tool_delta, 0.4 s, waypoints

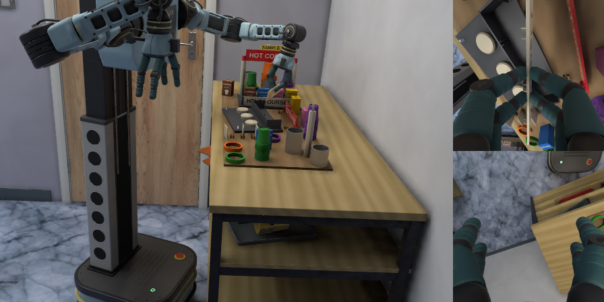R -152 311 1140, 0 100 0, 35 0 94, 112, tips 19 -66 131, 19 66 131, -19 66 131, -19 -66 131. L 221 469 1806, -24 97 -2, 92 22 -33, 0, tips 19 7 130, 19 -7 131, -19 -7 130, -19 7 131. Base. Camera 619, 2 39 92, 100 -6 0

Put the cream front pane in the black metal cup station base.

R500500500t500500500i500500500m500500500r500500500 L500501535512498442500t500486494i500521488m500521488r500479489 B500500500
